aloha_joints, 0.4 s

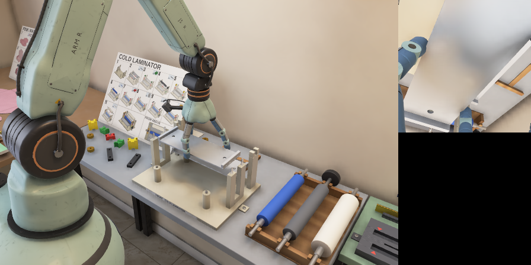R joints 8 14 123 2 34 -10, 375 -53 143, 0 0 -100, 100 1 0, 127, tips 0 -53 153, 70 41 147, -70 42 147. Torso joints 279. Base. Camera -254 -571 644, 67 55 -49, 63 -77 0
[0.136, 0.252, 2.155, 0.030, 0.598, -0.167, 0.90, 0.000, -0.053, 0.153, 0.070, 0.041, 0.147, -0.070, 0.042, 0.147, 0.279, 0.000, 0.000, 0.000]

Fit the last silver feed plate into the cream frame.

[0.150, 0.247, 2.391, 0.050, 0.375, -0.202, 0.79, 0.000, -0.037, 0.152, 0.068, 0.033, 0.149, -0.068, 0.033, 0.149, 0.279, 0.000, 0.000, 0.000]
